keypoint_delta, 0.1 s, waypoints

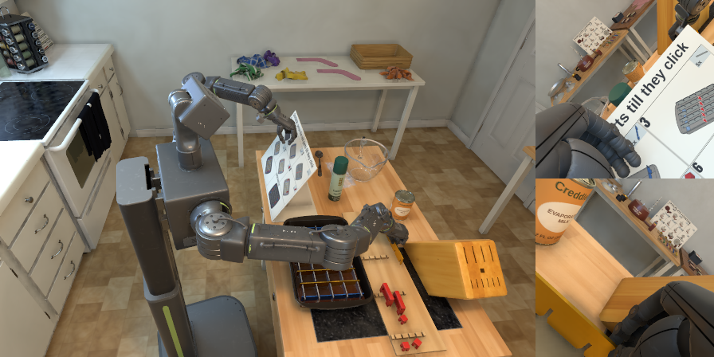R 485 940 781, 12 99 1, 98 -12 13, 0, tips 13 36 104, 20 45 105, 6 45 105, -8 34 51, -17 33 46. L 93 721 1087, 6 100 -1, -99 6 11, 9, tips 13 -29 104, 20 -50 106, 5 -50 105, -8 -33 55, -18 -33 50. Base. Camera 1894, 2 64 77, 100 -3 0

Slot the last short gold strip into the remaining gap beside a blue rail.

R499471500501500500501500501t507538473i495479489m497480486r500500498l500500499 L501500500499500500499500500t500501500i501500500m500500500r500500500l500500499 B500500500
